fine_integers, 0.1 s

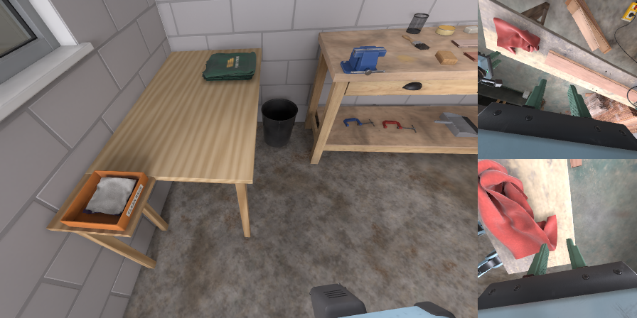R 557 -21 798, 6 2 -100, 99 -16 6, 35. L 405 274 1049, 34 0 -94, 0 100 0, 43. Base. Camera -226 -208 1481, -64 1 -77, 12 99 -8
55708,-2074,79780,23721,20169,875,3549,40520,27397,104949,-13,27943,-36,4271,0,0,0

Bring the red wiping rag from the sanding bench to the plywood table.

56086,-1163,79295,22105,21938,931,3549,40515,27404,104912,-12,27947,-40,4271,-21,19,0
